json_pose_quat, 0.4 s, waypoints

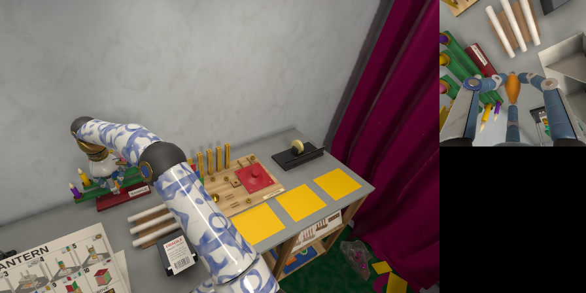R 634 226 245, -1 -1 -100, -56 83 0, 22, tips 0 -19 146, 16 9 146, -17 10 146. Base. Camera 16 113 858, 68 -34 -65, -45 -89 0
{"arm": {"position": [0.634, 0.226, 0.245], "rotation": [0.005, 0.290, -0.957, 0.004], "gripper": 0.022, "thumb": [0.000, -0.019, 0.146], "index": [0.016, 0.009, 0.146], "middle": [-0.017, 0.010, 0.146]}, "base": [0.000, 0.000, 0.000]}

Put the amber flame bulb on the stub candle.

{"arm": {"position": [0.635, 0.253, 0.229], "rotation": [0.003, 0.322, -0.947, 0.000], "gripper": 0.008, "thumb": [0.000, -0.008, 0.140], "index": [0.002, 0.001, 0.139], "middle": [-0.002, 0.001, 0.138]}}
